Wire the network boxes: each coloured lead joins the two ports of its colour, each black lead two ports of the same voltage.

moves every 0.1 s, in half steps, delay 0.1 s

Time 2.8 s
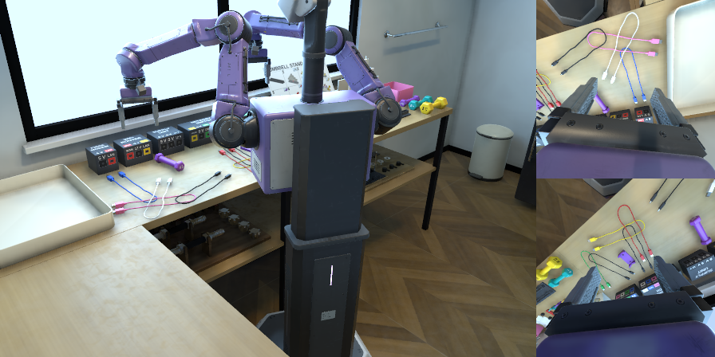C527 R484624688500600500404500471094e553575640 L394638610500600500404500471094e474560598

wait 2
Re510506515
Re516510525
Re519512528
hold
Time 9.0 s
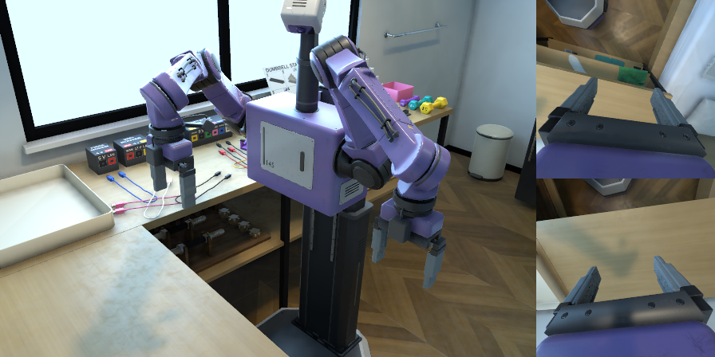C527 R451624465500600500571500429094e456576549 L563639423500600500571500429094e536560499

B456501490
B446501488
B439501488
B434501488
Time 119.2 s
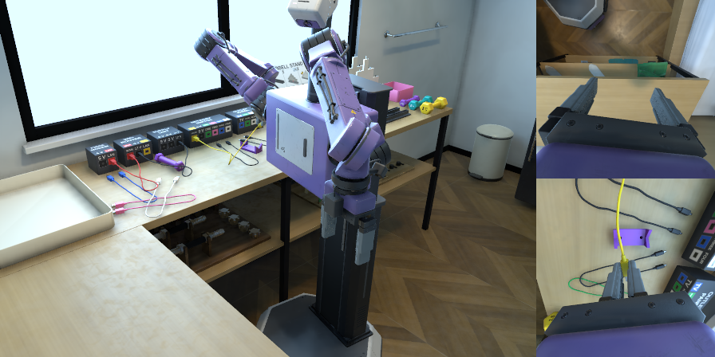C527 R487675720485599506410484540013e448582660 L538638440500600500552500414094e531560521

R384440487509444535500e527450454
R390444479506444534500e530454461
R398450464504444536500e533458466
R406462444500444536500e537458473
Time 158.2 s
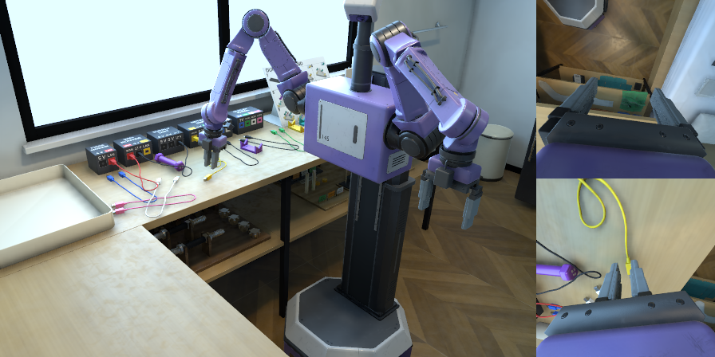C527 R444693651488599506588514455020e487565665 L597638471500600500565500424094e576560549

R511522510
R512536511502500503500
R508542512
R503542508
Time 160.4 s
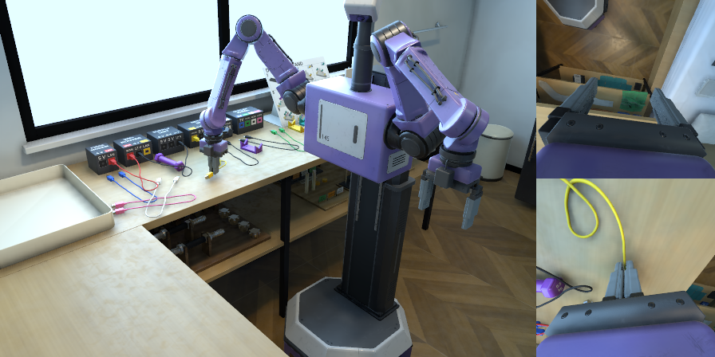C527 R447701653499600503591502459006e481571671 L597638471500600500565500424094e576560549

R513498491491492472500e489522527
R514496493493490471500e485520514
R514498496493490471500e482520505
R513498494494492473500e480518499
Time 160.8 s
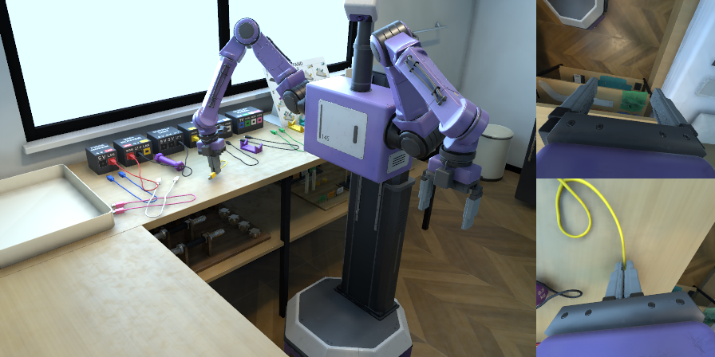C527 R449700652516599499592485464006e480575676 L597638471500600500565500424094e576560549

R513496494494492473500e478518493
R513496494494492473500e478518488
R514496496493492471500e477522494
R512496497496492472500e477526498
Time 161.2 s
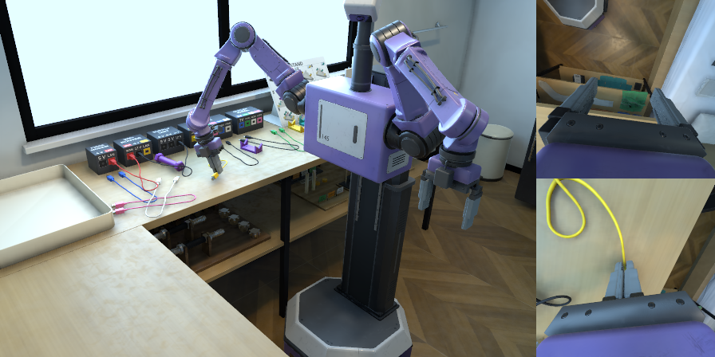C527 R451700651533594497590468469006e476578675 L597638471500600500565500424094e576560549

R512498497497494471500
R513500498500494471500
R512498500501496473500
R512498500502496475500
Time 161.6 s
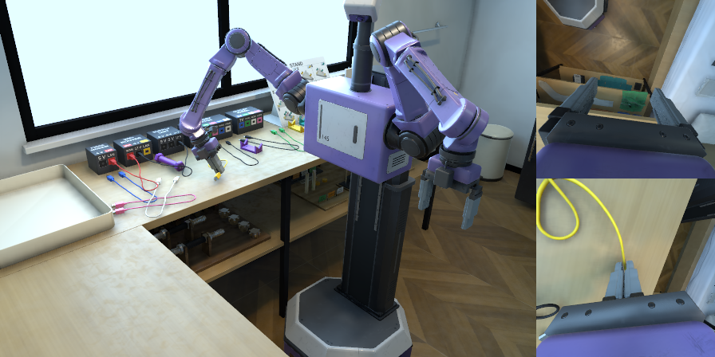C527 R454699650549587498584452473006e472583675 L597638471500600500565500424094e576560549

R512498500502496475500
R512500500501496473500
R510500501501496473500
R510498501501496473500
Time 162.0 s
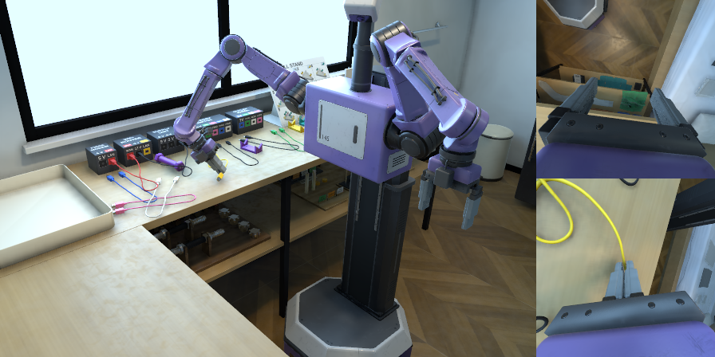C527 R456699650562578500576440474006e467588673 L597638471500600500565500424094e576560549

R510498501501496473500
R512498500501498473500
R512498500501498473500
R512498500500498474500
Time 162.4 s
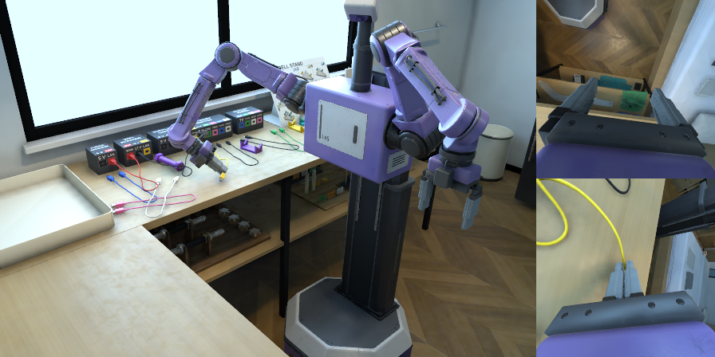C527 R457699650575567503565428475006e463594670 L597638471500600500565500424094e576560549

R509498499500496474500
R507504500498496479500
R504510499500498486500
R503510501
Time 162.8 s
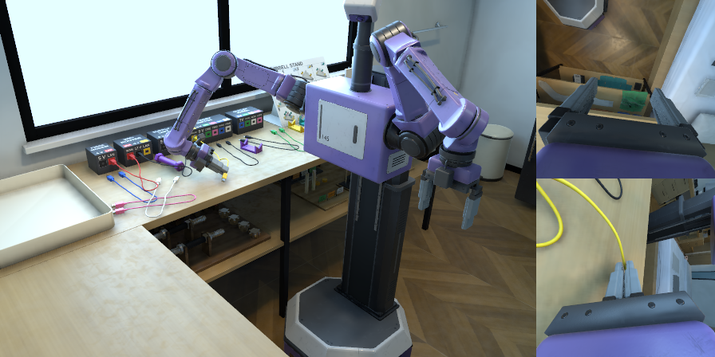C527 R459699650583555505554420476006e460600667 L597638471500600500565500424094e576560549

hold
hold
R502500499500500500500
hold
R500500500500500500510
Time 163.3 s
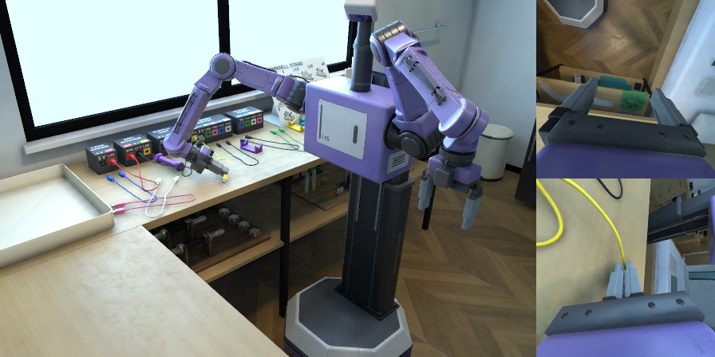C527 R459700650584554504553419476006e459603666 L597638471500600500565500424094e576560549

R500500500500500500507
hold
hold
hold
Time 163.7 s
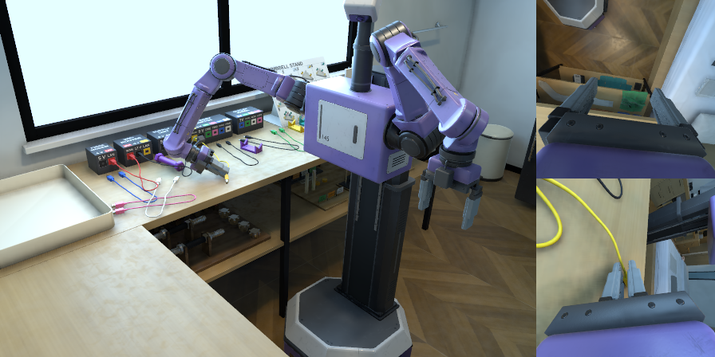C527 R459700650584553504553418476013e459603666 L597638471500600500565500424094e576560549

hold
R498500501
R491500501
R482498502
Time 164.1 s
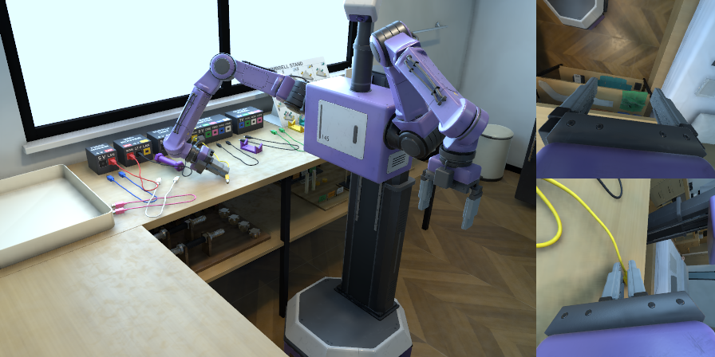C527 R459700650584553504553418476013e459603666 L597638471500600500565500424094e576560549

R475490502
R473480503
R479466502500498507500
R487456499500498514500
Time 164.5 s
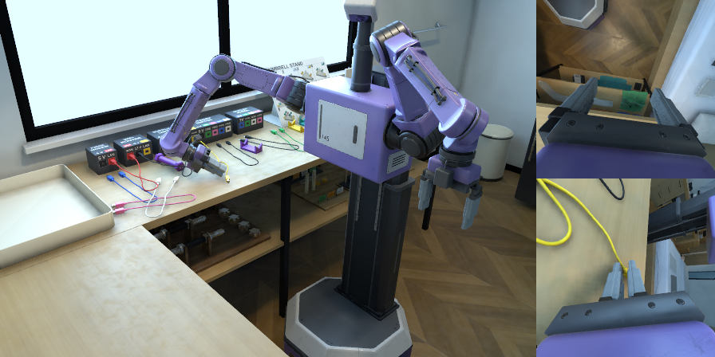C527 R455698651584553504553418476013e458603665 L597638471500600500565500424094e576560549

R497464495500496526500
R503480493499496534521
R507494493499496542500
R509500492497496543500e544440531
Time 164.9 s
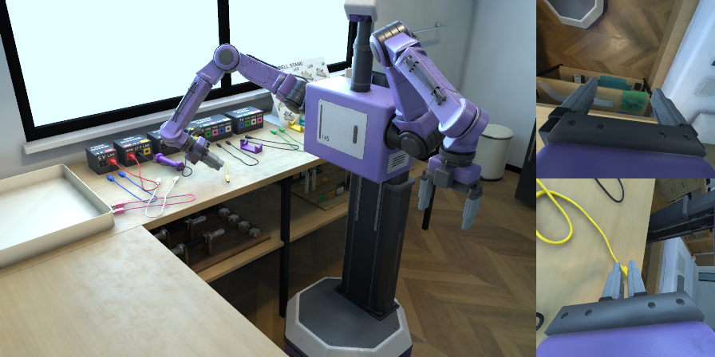C527 R454693650577564506564426478021e463594668 L597638471500600500565500424094e576560549

R508500490497494543500e546442527
R508498490497494543500
R505498489497494543500
R505496489494496542500e552442502
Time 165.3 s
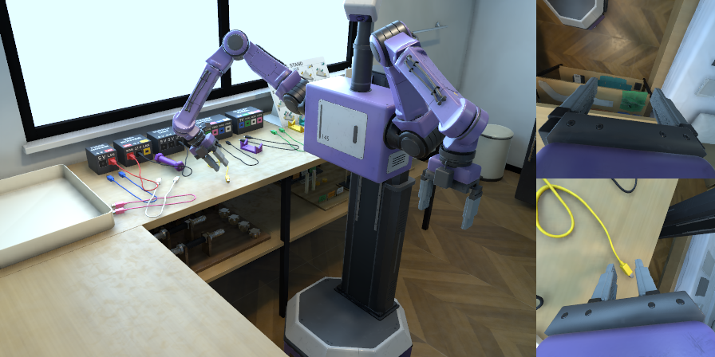C527 R455693649557582506581445481034e471583673 L597638471500600500565500424094e576560549

R505496489494496542500e553440487
R507496488491496542500e556438475
R506496487491496542500e556442468
R506494487490496543500e555446467
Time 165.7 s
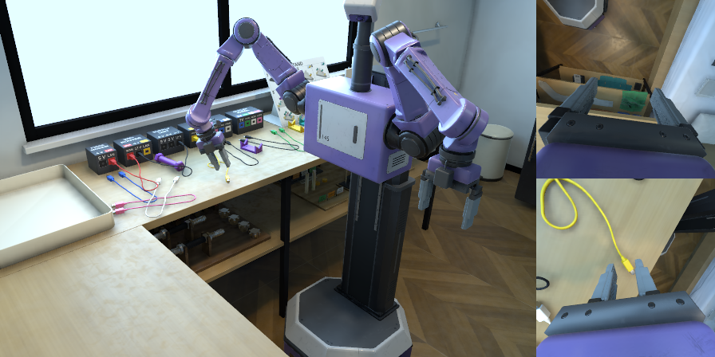C527 R457692647534594504593467485034e480573672 L597638471500600500565500424094e576560549

R504494488490496543500e555450467
R505494489490494540500e552458466
R503494491491496530500e541470468
R501496494493498522500e529480471
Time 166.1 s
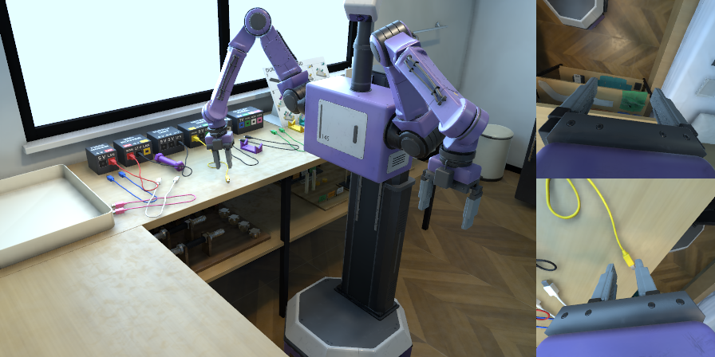C527 R458691645509600498599491490034e490564666 L597638471500600500565500424094e576560549

hold
R500500500499500506500
R500500500
hold
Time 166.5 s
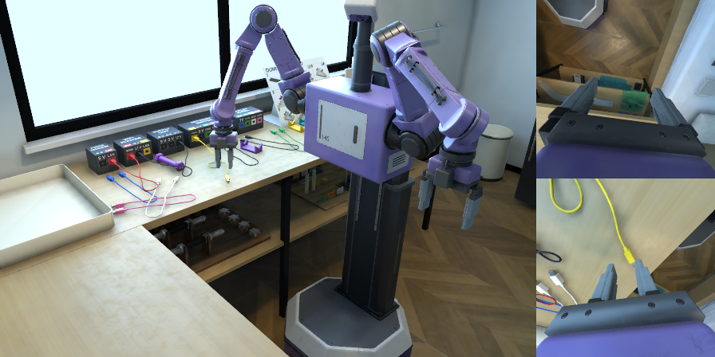C527 R458691644499600495600500491034e493561662 L597638471500600500565500424094e576560549

hold
R504506499502492496500
R508512497502482492500
R512520497504472488500
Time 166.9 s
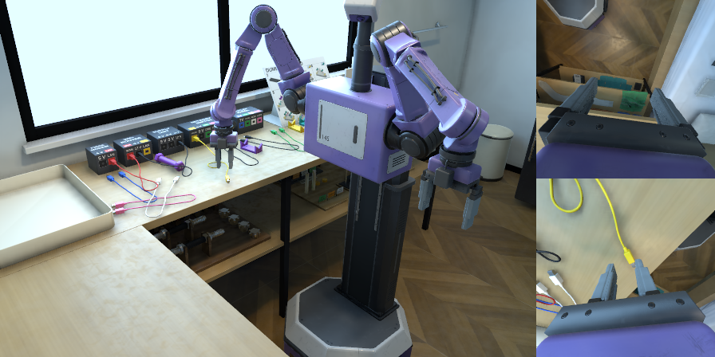C527 R458691644500600495600499493034e493561662 L597638471500600500565500424094e576560549

R513526498506466487500
R516532499507464486500
R515536497507466486500
R511536498
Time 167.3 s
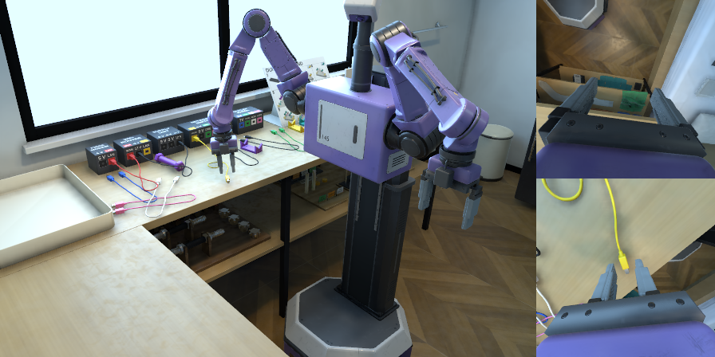C527 R461696643509600500599491513034e488564661 L597638471500600500565500424094e576560549

R504534499502490496500
R501522502
R501510502
R506502501
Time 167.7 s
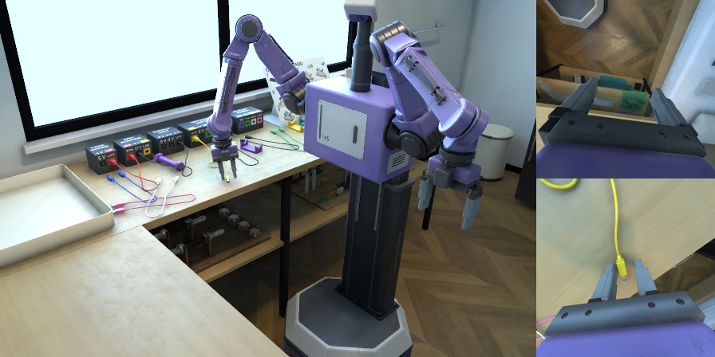C527 R462701643512599502597487520034e481568658 L597638471500600500565500424094e576560549

R508500502
R510496501
R511494502
R513492501
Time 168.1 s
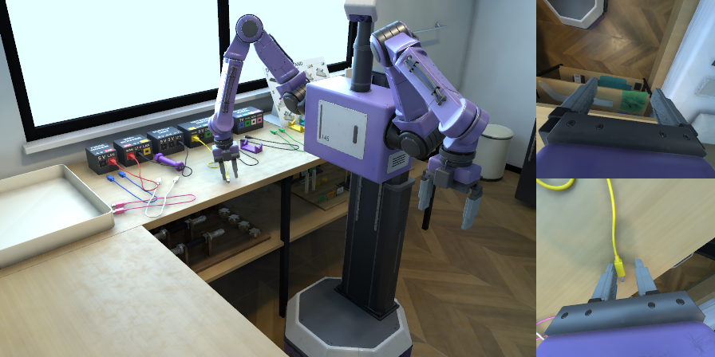C527 R463701644512599502597488520034e482568658 L597638471500600500565500424094e576560549

R514492503
R511494502
R512496504
R514498503
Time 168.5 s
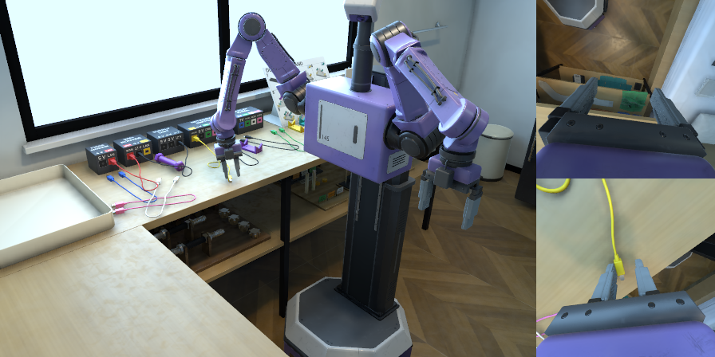C527 R465700644512599502597488520034e484567659 L597638471500600500565500424094e576560549

R514498503
hold
hold
hold
